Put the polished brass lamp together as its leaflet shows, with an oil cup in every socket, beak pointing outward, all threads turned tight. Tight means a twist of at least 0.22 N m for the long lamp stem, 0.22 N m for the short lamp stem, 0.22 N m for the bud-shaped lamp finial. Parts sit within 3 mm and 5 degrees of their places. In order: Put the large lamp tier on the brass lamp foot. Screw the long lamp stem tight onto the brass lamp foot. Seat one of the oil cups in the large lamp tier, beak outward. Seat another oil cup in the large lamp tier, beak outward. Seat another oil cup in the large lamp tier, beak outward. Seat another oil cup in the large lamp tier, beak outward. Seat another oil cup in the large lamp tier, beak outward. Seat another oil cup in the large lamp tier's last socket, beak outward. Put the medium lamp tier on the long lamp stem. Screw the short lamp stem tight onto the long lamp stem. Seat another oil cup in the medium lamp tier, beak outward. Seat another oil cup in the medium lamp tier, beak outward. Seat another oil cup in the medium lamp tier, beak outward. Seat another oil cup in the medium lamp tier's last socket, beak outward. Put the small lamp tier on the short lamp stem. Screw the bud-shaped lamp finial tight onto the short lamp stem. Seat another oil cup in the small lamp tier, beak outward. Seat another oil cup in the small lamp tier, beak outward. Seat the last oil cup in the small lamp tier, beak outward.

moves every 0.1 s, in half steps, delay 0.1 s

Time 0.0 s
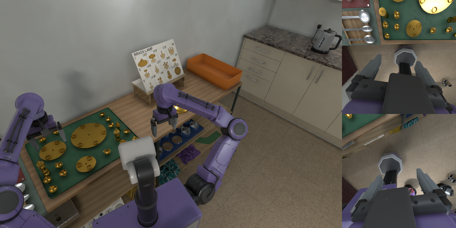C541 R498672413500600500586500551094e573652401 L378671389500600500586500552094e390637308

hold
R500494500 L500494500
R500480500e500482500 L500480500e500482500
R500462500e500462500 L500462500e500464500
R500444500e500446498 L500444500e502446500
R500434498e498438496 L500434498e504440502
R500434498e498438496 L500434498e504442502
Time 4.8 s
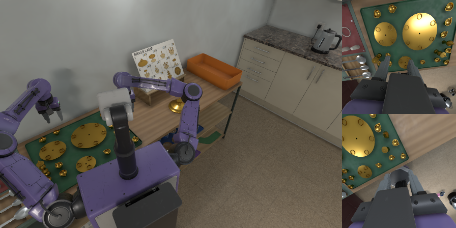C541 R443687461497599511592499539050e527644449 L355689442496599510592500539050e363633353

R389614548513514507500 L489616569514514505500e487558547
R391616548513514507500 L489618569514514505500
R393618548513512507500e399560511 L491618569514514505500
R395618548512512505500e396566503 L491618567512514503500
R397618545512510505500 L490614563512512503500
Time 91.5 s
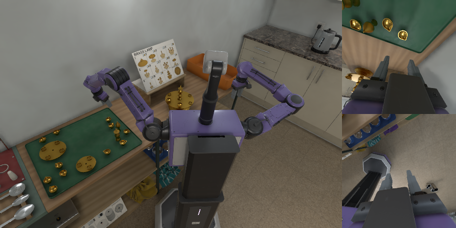C541 R617702525500600499588500547042e669664462 L395718509517595527415501553053e441624446

L379518370494436504500e494506498
L386520364494436504500e490510503
L394522359494438502500e486514505
L401524355494440502500
L409528350494442502500e472522496
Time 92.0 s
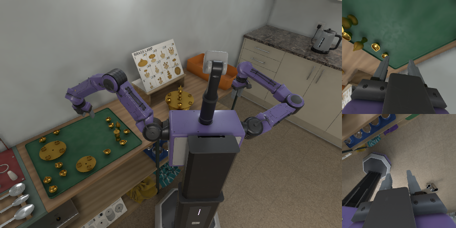C541 R617702525500600500588500547042e669664462 L372722482504596528401501511053e438626446

L417530345494442500500e467526492
L423532341494444500500
L432534338494448500500e458534479
L438536336494450500500e456540479
L446536333494452500500e456544475
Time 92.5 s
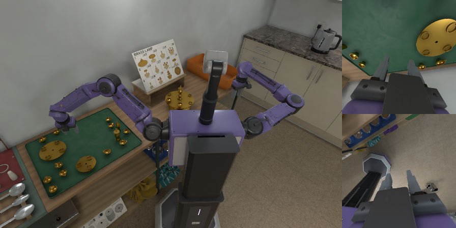C541 R617702525500600499588500547042e669664462 L356728451494597524404501473053e431632442

L452536333494454500500e452552477
L458538333496458500500e452554467
L462540332496460498500e449564463
L468540334496464498500e451568457
L473538342496466498500e455572457
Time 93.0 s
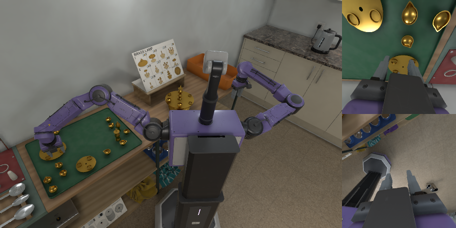C541 R617702525500600500588500547042e669664462 L347735417488598519417501445053e421644435

L480534361498474500500e463568461
L486528387498480500500
L492522418
L494514446e487534481
L498508470
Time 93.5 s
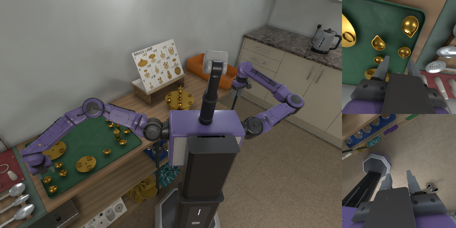C541 R617702525500600500588500547042e669664462 L344741393487598516426501433053e415655427

hold
hold
hold
hold
L500514502
L500528504500498502500
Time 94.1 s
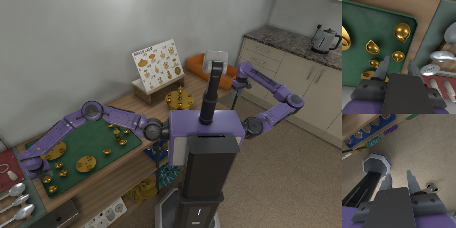C541 R617702525500600500588500547042e669664462 L344742390486598515426500432053e414657427

L500542504
L500546502
L500540502
L500530500
L500518500
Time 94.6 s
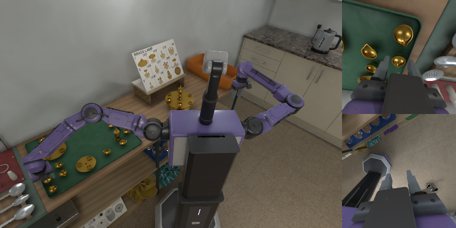C541 R617702525500600500588500547042e669664462 L344750391485598515427500432053e413660426

L500510500500500500460
L500504500500500500460
L502504500500500500464
hold
hold
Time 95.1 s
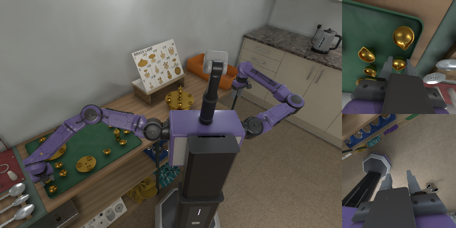C541 R617702525500600500588500547042e669664462 L344751391485598515427499432036e413661426

hold
L500486500
L504468504500502498500
L514450523500514500500
L534440550500528500500
L556440584500550500500
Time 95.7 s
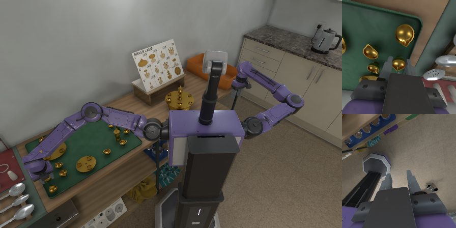C541 R617702525500600500588500547042e669664462 L345746393486598516423499436036e415655429

L576440611500570500500
L589446630500588498500
L596450636500598498500e565422576
L600456635502604498500e569432571
L600460631502606498500
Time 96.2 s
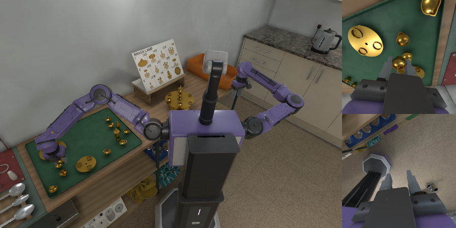C541 R617702525500600500588500547042e669664462 L362735418496598520401499487036e426639443

L599464627502606498500
L597466621500606498500
L594470616500606498500
L592472612500608498500e574466549
L590474608500608498500e575470547
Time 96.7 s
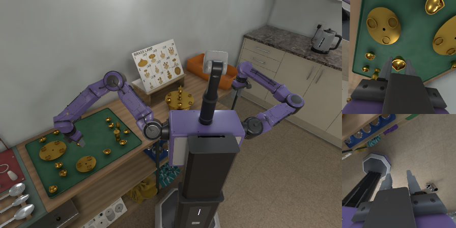C541 R617702525500600500588500547042e669664462 L379729440509598518414499550036e438630452

L588474604500606498500e575474543
L587476602500606498500e577476537
L587478598500606498500e576478533
L585480596500606498500e576482529
L585482594500606498500e576484525
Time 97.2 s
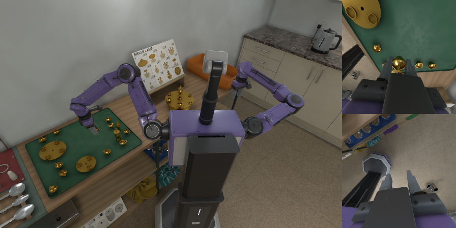C541 R617702525500600500588500547042e669664462 L398724462520598505477500597036e457624462

L583484594500606498500e576488521
L583484592502606500500e573490517
L583486592502606500500
L583486590502604500500
L581488591500604500500
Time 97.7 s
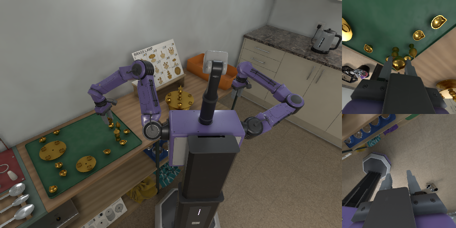C541 R617702525500600499588500547042e669664462 L414721481518598490549500587036e472622466

L581490591500604498500
L581492591500604498500e561502510
L581494591500604498500
L581494591500604500500
L583496590500604500500
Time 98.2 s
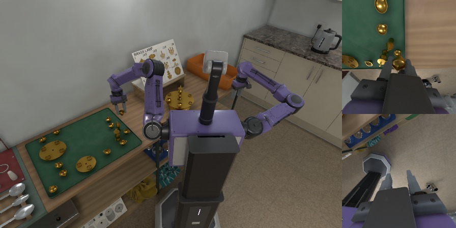C541 R617702525500600500588500547042e669664462 L429720498508598481592500540036e482622468

L585496592500604500500
L585498594500604500500e546510505
L587500594500604500500e534508504
L589502596502604500500e518506503
L593502598502604498500
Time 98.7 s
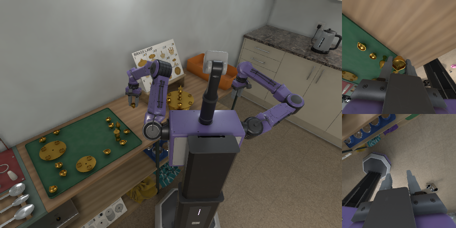C541 R617702525500600499588500547042e669664462 L447720518491598480592500461036e492624469

L595502600502604498500
L597504601500604498500e499512516
L602508603500604500500e500518522
L606508605502604500500e502524526
L610512607502604500500e510534531
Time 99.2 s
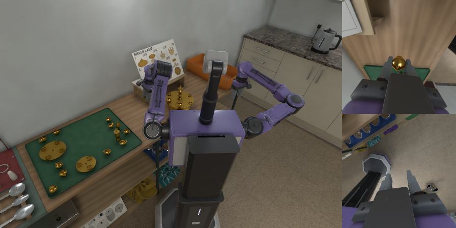C541 R617702525500600500588500547042e669664462 L467721539481598490543499410036e493627472

L616512610502604500500e513544537
L620516612502604500500e515556543
L622518612502600498500e515566547
L622520608502594498500
L609518595502580498500
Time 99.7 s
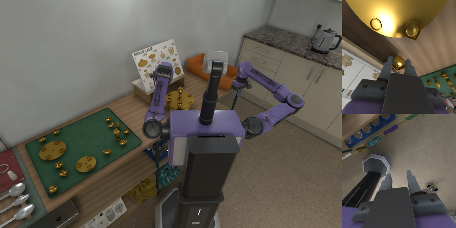C541 R617702525500600500588500547042e669664462 L488724559479598503480499402036e495635479

L592518580502564500500
L568514557502540500500
L547510539
L526506522
hold
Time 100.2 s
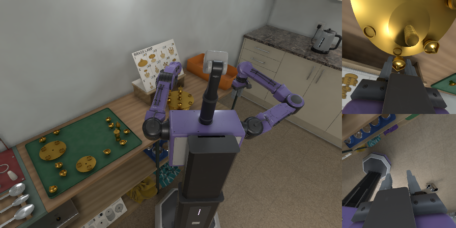C541 R617702525500600500588500547042e669664462 L504727573482598511447500415036e498651487

hold
hold
hold
L500512498
L500524498
L500532498
